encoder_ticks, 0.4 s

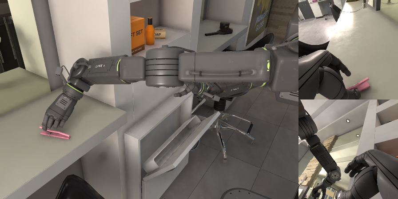R joints 17 28 -55 103 -158 -27 -157, 442 60 885, 40 90 -17, 26 6 96, 36, tips 13 15 104, 18 64 105, 3 64 105, -10 64 102, -23 66 91. L joints 87 25 -117 38 63 -71 140, 708 416 853, 46 12 -88, 26 -97 0, 19, tips 13 -17 105, 12 -61 105, 5 -36 62, -8 -33 55, -18 -32 50. Torso joints 652. Camera 112 830 1337, 42 -75 -51, -87 -50 0
2244,2372,1427,3217,250,1738,262,36,13,15,104,18,64,105,3,64,105,-10,64,102,-23,66,91,3042,2335,721,2476,2763,1235,3646,19,13,-17,105,12,-61,105,5,-36,62,-8,-33,55,-18,-32,50,652

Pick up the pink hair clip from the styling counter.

2245,2372,1427,3217,250,1737,262,37,13,15,104,18,65,105,3,64,105,-10,64,102,-23,66,91,3020,2316,725,2436,2761,1254,3641,19,13,-17,105,12,-61,105,5,-36,62,-8,-33,55,-18,-32,49,652
